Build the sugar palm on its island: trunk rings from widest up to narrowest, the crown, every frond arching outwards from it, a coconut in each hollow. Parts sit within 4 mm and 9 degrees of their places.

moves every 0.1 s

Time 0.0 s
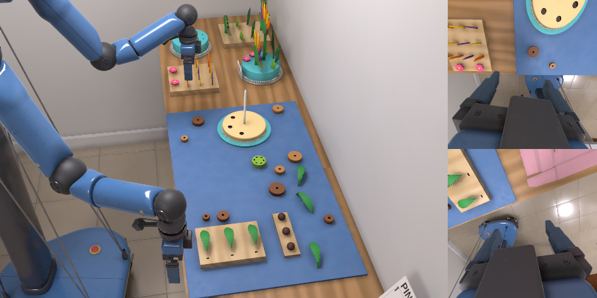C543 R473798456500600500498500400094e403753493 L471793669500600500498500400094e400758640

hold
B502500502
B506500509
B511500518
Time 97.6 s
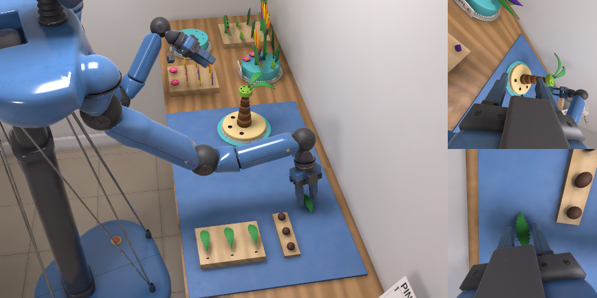C543 R573841549512596476411500455039e488793549 L491795685579560488540435435060e402818657

R500503500500500500496
hold
R500499500500500500496
hold
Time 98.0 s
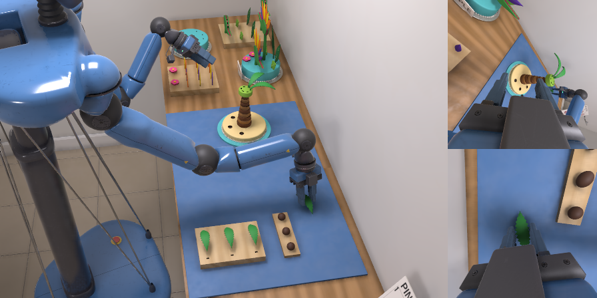C543 R573841549512596476411500455032e488793549 L491795685579560488540435435060e402818657

R500500500500500500496
hold
hold
R499495501
R499489503501498500496
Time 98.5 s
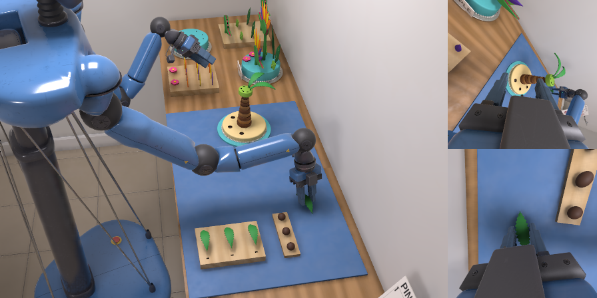C543 R573840549512596476411500455030e488793549 L491795685579560488540435435060e402818657

R498481510503492501500
R497476520505485502500
R495470533509477503500
R493466543512470503500
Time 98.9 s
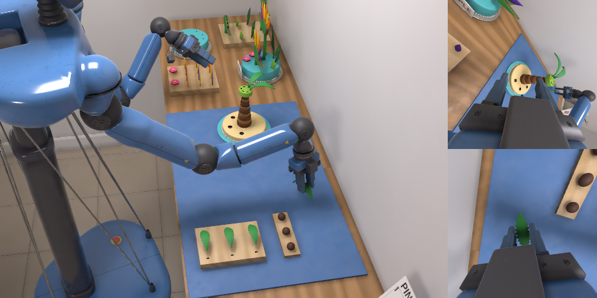C543 R572830558513598487423502436030e488792550 L491795685579560488540435435060e402818657

R492465548513465501500
R491466551513463498500
R490467552513462495500
R488467552514462494500
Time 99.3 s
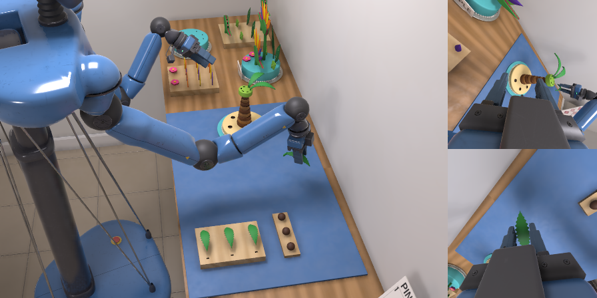C543 R568817577516598510460516410030e488791554 L491795685579560488540435435060e402818657

R486467552514463492500
R485468552513464491500
R482469551512465490500
R480469550511465489500
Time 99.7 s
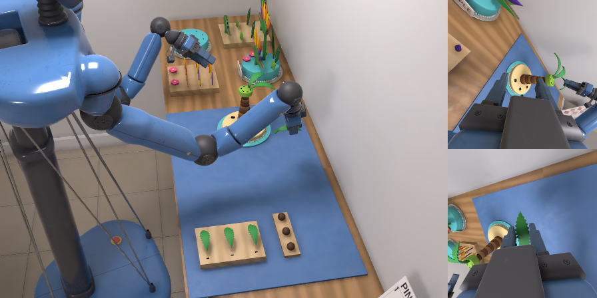C543 R561802602513591540523537410030e488790558 L491795685579560488540435435060e402818657

R477469549511466489500
R475470548511468488500
R473472547510469488500
R471475547509470488500
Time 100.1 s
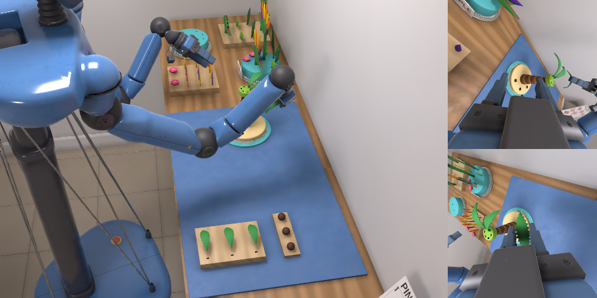C543 R550789624504581558569540440030e487788565 L491795685579560488540435435060e402818657

R468479546508470488500
R465484545507470489500
R462490544505470490500
R461495543504470490500
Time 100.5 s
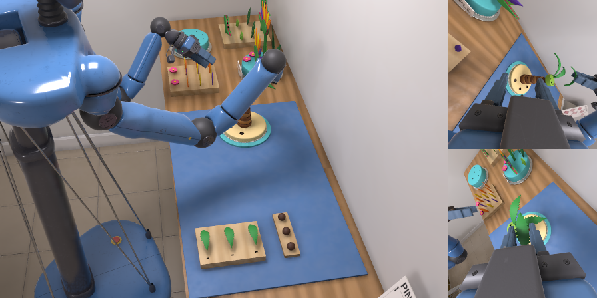C543 R535782644488575565594530482030e485785574 L491795685579560488540435435060e402818657

R463500542504469488500
R467505539504470487500
R477507530504477488500
R487507519504485491500
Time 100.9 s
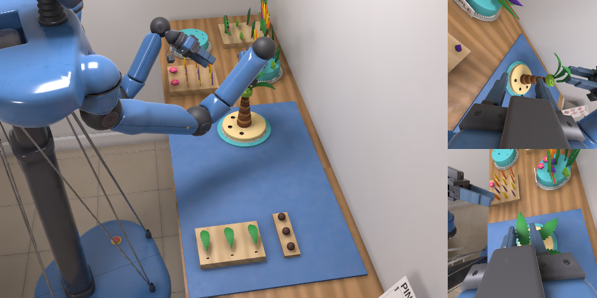C543 R521783659475575561597514521030e481781583 L491795685579560488540435435060e402818657

R494505509503492495500
R498502502501497498500
hold
hold
